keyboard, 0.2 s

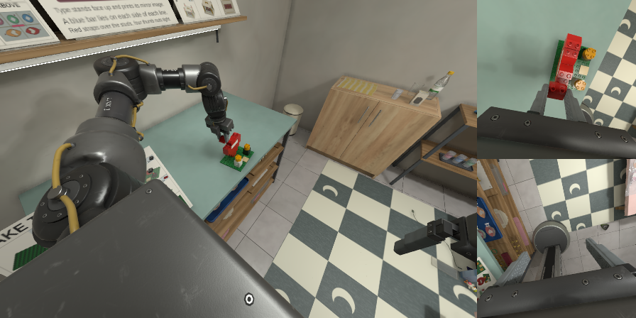R 326 294 33, 0 100 0, 77 0 -64, 110. L -66 483 573, 9 98 18, 88 1 -48, 31. Base. Head 40 47. Camera 644, 1 74 68, 100 -1 0

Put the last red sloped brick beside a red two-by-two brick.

L> d8 f9 s1 e1 x30
